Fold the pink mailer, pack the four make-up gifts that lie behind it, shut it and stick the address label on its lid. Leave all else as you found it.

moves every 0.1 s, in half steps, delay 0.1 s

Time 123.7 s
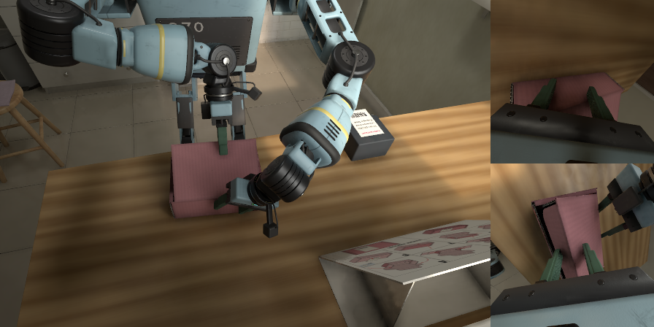C550 R486638377506590458512457410040e413563377 L490656345448583519414450488059e557591399

R500524506484500497500
R499526508484500497518
R499524513487500499500
R497518516494500500517
R498516521506500502500
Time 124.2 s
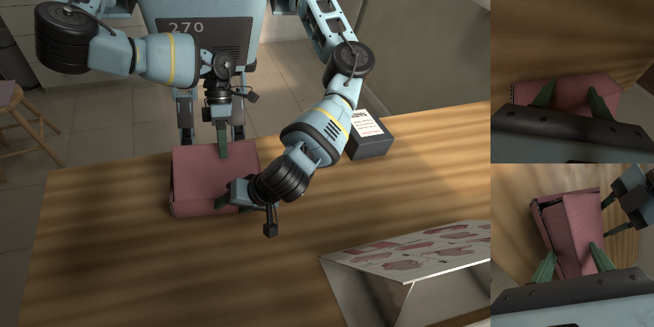C550 R486644379508583445511445417063e417567378 L490656345448583519414450488059e557591399

R499516519516500503500
R497520516521500502500 L500500500
R497522512523500503500e487506499
R499520508521500502500
R500516504516500503500
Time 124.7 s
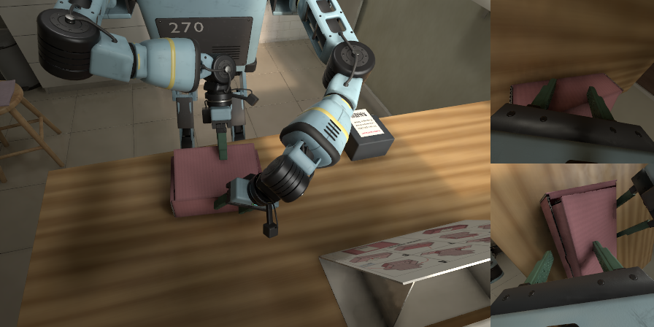C550 R485648383506590456512456411076e416570378 L490656345448583519414450488059e557591399

R499516502
R500512500
R500510500
R500510500
R500510500
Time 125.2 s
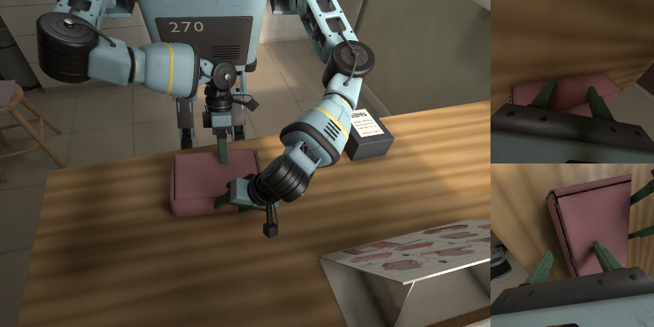C550 R485651384505592462513462408076e416572378 L490656346448583519414450488059e556591399

R500510500
R500508500
R501508498
hold
hold
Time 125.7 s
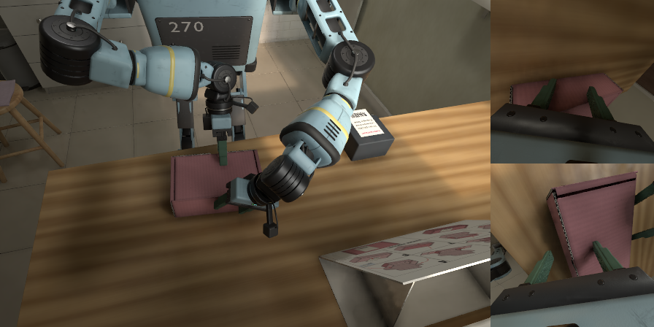C550 R485654384505592462513462408076e416573378 L490656346448583519414450488059e556591399

hold
R490456498503510497496 L533468484496504498500
R477416497507524494484e467450497 L564438471492510494497
R463428495509540493500 L582438480479520487500
R448466495512556492488 L587462504467532480494
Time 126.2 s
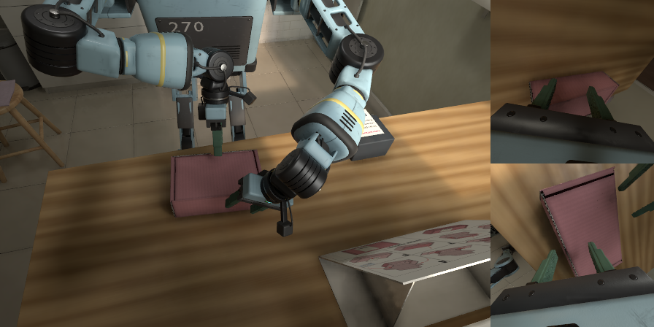C550 R482642384503594465500465406060e412568377 L499648342452586517412452496056e559587399

R443482491513562490500 L582476522462538477500e583454531
R445484486514562488488 L573480537462540477497e585454540
R456488475514562488500 L562484554462538477500e584460548
R470492463514564488489 L554486566460538477497
R482494451515564491500e472508504 L551490576463538476500
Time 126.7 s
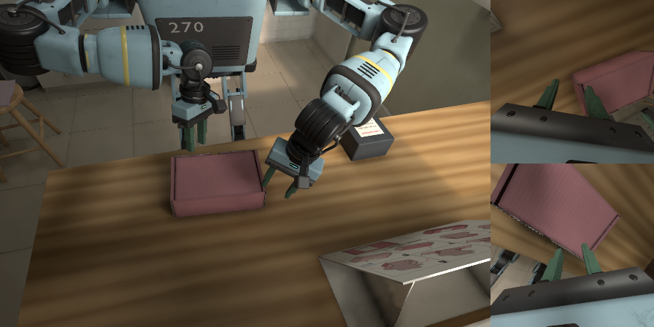C550 R468638379495598478444480420029e397568377 L519641352476597496411479541046e581575408

R487496443515562491488e481506503 L549490579463540476497
R489496439514562488500e483508504 L547490579462540477500
R489496439514562488488 L541490572465536479500
R491498440513562490500 L524494545479522487500
R491500444510558491500
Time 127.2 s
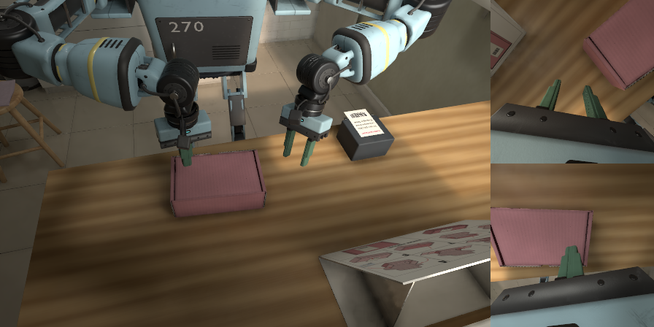C550 R465636363497600495406496466000e391571378 L532638372490594467431517570043e600569428

R496498464507534494500 L500502500
hold
R500498500498500499500
R499500502498500499500
hold
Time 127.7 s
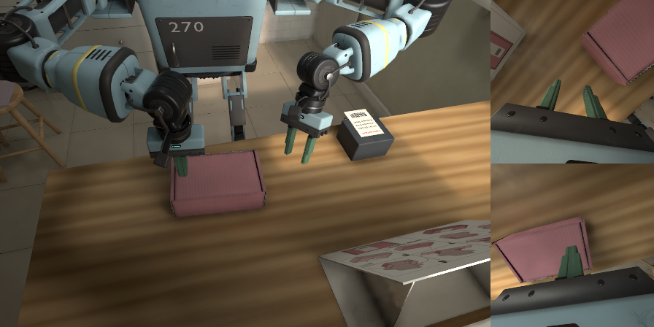C550 R464636356500600500401500486000e390573379 L532638373490594467431518571043e601569430

hold
hold
B499501503
B495503514
B488506528
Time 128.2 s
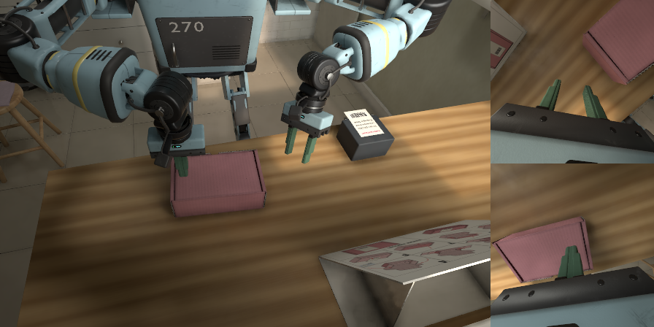C550 R465636357500600500401500486000e391573379 L533639373491594467431518570043e602569430

B482508542
B477510554
R501498503 B474512563
B472513569
B471513571
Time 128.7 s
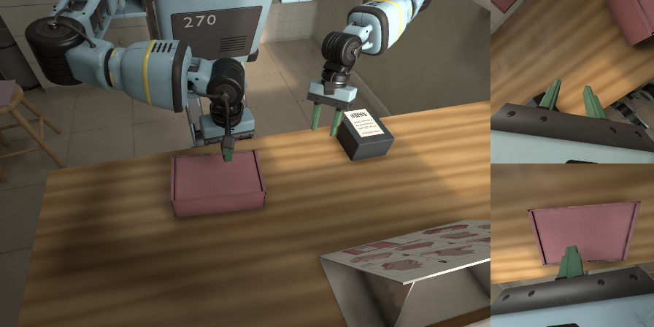C550 R493636371500600500406500467000e413573378 L556639401497594466419518555043e612569465

B471513570
B472513566
B475511558
B480509548
B486507536
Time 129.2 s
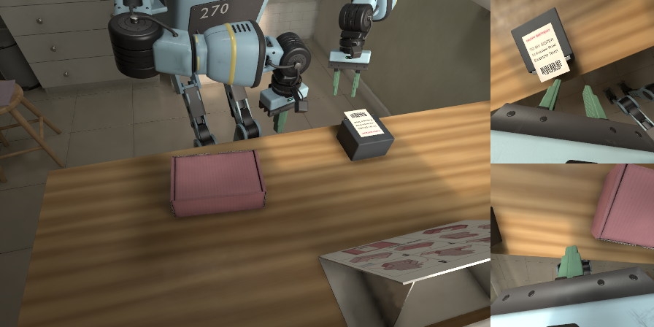C550 R524636398500600500417500444000e446573384 L578638442506594466407518533043e616569519

B491505523
hold
hold
hold
hold
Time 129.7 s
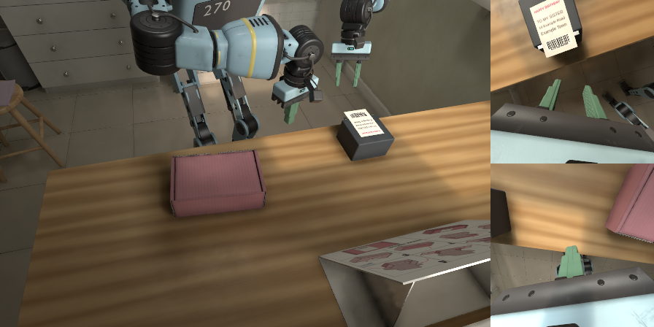C550 R530636404500600500420500440000e455573387 L581639451508594466406518528043e614569535

hold
hold
hold
hold
L503500493490518483496
L505500487480534465493
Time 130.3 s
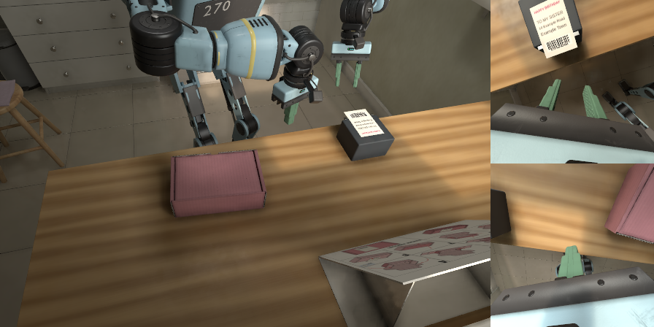C550 R530636404500600500420500440000e455573387 L581639451508594466406518528043e614569535

L506500485476540459500
L507498483474540459496
L507500483476540459500
L507500483477540458497
L507500483477542458500e500514522
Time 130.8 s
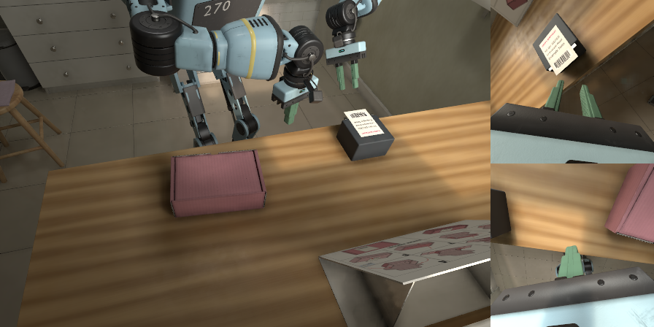C550 R530636404500600500420500440000e455573387 L583638447523578442434557550032e614573538

L507498483476542459497e500512526
L507498483475540461500
L506500485476536464500
L504498491484522476500
L502500496495508491500
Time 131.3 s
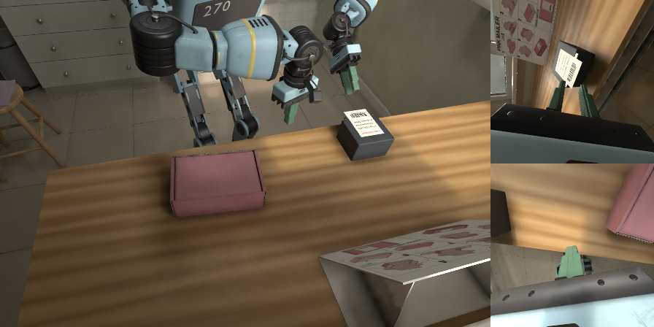C550 R530636404500600500420500440000e455573387 L585638443522553418482585550026e614578545

hold
hold
hold
L503514493483500495500
L505528483465502492500
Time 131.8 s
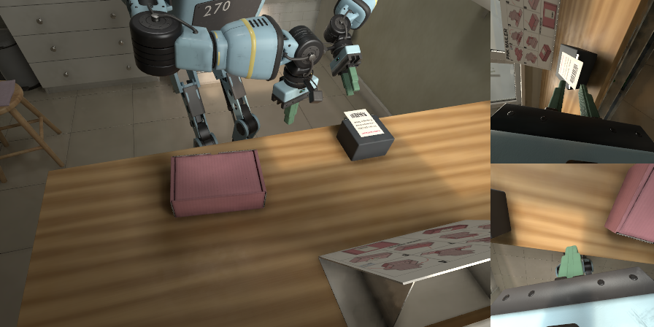C550 R530636404500600500420500440000e455573387 L585638442522548415488588547026e614578545

L505536478458504491500
L507536468458504491500e483566478
L507534457465502492500
L505522457480502496500
L506510466494500500474
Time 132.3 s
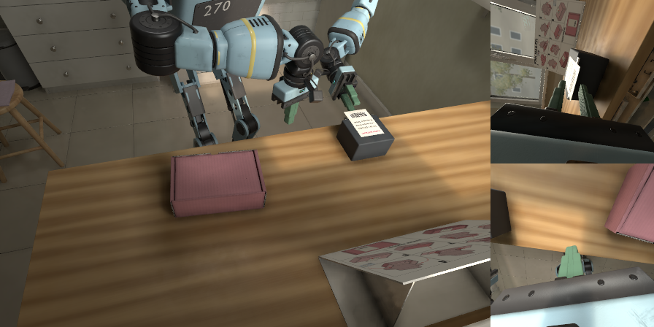C550 R530636404500600500420500440000e455573387 L587648433522515404497599515026e610595541

L505502483
L502502496
hold
L500504500
L500500500
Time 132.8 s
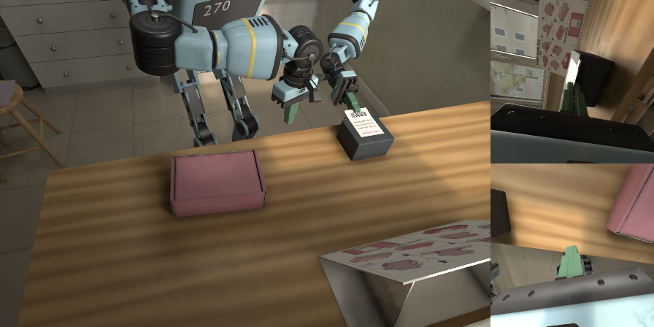C550 R530636404500600500420500440000e455573387 L588647429522513403497599513000e609598537

L500496500
hold
hold
hold
L491450516
